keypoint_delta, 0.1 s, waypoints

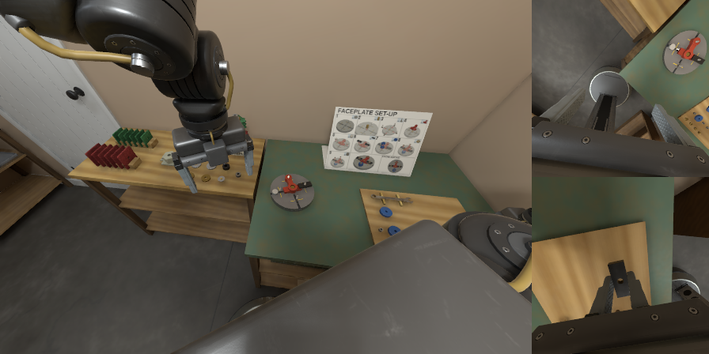R 747 581 225, 0 100 0, -8 0 -100, 24. L -93 285 246, 0 100 0, 92 0 40, 110. Base. Camera 673, 0 76 66, 100 0 0

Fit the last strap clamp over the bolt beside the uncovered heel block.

R404494535496499476500499523 L500500500499500500499500500 B500500501
